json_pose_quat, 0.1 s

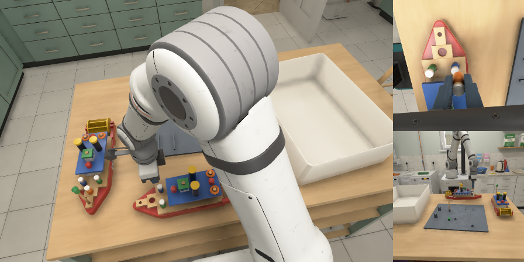R 417 247 130, 1 0 -100, 100 2 1, 17. Base. Camera 49 156 796, 60 -8 -79, -18 -98 -5
{"arm": {"position": [0.417, 0.247, 0.130], "rotation": [0.002, 0.701, 0.713, 0.001], "gripper": 0.017}, "base": [0.000, 0.000, 0.000]}

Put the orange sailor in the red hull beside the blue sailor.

{"arm": {"position": [0.390, 0.270, 0.103], "rotation": [-0.001, 0.701, 0.714, 0.001], "gripper": 0.000}}
